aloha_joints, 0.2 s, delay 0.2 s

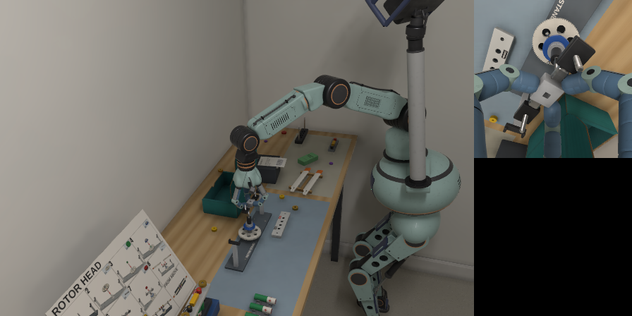R joints -48 53 51 -6 71 50, 437 491 144, -1 -1 -100, 100 -1 -1, 24, tips 0 -22 132, 16 9 132, -18 9 132. Torso joints 271. Base. Camera -10 1701 1040, 32 -81 -48, -94 -34 -6
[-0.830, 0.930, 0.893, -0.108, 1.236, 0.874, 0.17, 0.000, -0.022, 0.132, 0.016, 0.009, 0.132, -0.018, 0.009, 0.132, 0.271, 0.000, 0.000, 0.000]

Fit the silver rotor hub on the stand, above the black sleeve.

[-0.837, 0.970, 0.843, -0.106, 1.239, 0.879, 0.07, 0.000, -0.016, 0.129, 0.012, 0.004, 0.129, -0.012, 0.003, 0.127, 0.271, 0.000, 0.000, 0.000]
